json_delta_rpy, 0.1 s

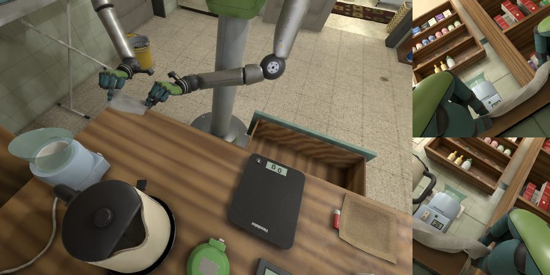R 536 -335 867, 90 12 -41, 41 3 91, 0, tips 14 40 125, 19 52 126, 7 45 63, -11 43 56, -22 42 51. L 507 -187 857, 85 -36 -38, -35 15 -93, 0, tips 15 -39 125, 16 -53 126, 6 -44 68, -10 -40 61, -21 -40 55. Camera 911 172 1388, -53 -16 -83, -33 94 2

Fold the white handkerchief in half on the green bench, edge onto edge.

{"left": {"position": {"x": 0.5, "y": -0.4, "z": 1.3}, "rotation": {"roll": 0.2, "pitch": 0.5, "yaw": 0.3}, "ring": {"ring_x": 0.0, "ring_y": -0.5, "ring_z": -1.5}}}
